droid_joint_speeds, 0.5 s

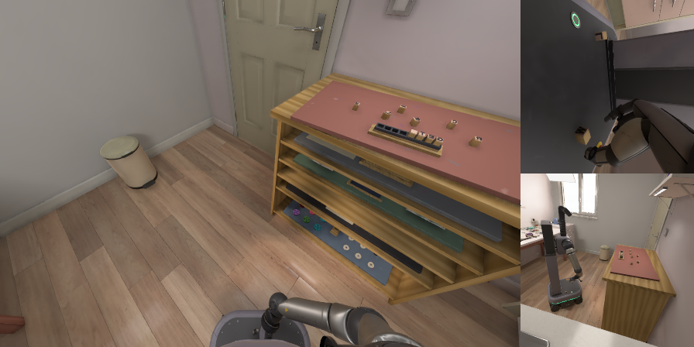R joints 15 25 93 70 86 55 13, 112 19 296, -4 57 -82, -100 -7 0, 31, tips 13 9 105, 13 69 105, 6 37 62, -8 33 55. Torso joints 545. Base. Head 0 48. Camera 129 -1 1216, 67 0 -74, 0 -100 0

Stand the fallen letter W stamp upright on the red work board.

[-0.04, -0.28, 0.03, -0.50, 0.10, -0.02, -0.27, 0.86, 0.000, 0.024, 0.000, 0.000, -0.022, 0.000, 0.000, 0.000, 0.000, 0.000, 0.000, 0.000, 0.000, 0.000, 0.000, 0.000, 0.00, 0.00]
